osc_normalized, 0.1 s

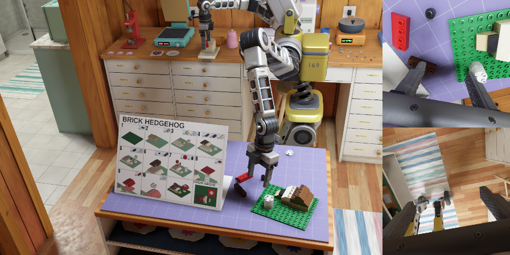R 488 -285 229, 0 0 -100, 0 -100 0, 110. L 112 629 87, 12 15 -98, -76 65 1, 69. Base. Camera 14 1709 1019, 24 -80 -55, -97 -24 -8

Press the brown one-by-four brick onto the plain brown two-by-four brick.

[0.000, 0.000, 0.000, 0.000, 0.000, 0.000, -1.00, 0.106, -0.010, -0.044, 0.022, -0.027, -0.071, -0.33, 0.000, 0.000, 0.000]
